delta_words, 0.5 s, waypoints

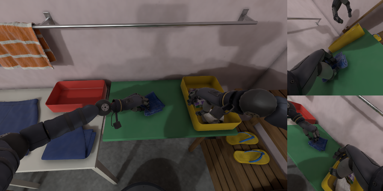R 210 445 309, -13 99 10, -38 -14 91, 33, tips 15 23 124, 21 71 125, 4 71 125, -12 72 122, -28 74 110. L 6 576 396, 50 83 24, -76 55 -35, 6, tips 16 -40 122, 21 -61 125, 4 -61 125, -13 -57 122, -27 -58 109. Base. Head 0 50. Camera 1418, 0 76 64, 100 0 0

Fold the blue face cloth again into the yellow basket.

R left 1 ccw 1 close 1t500500500i500500500m500500500r500501500l500500500 L up 14 tipnear 1 close 6t500492497i500508498m501504498r500501500l500500500 B500500500
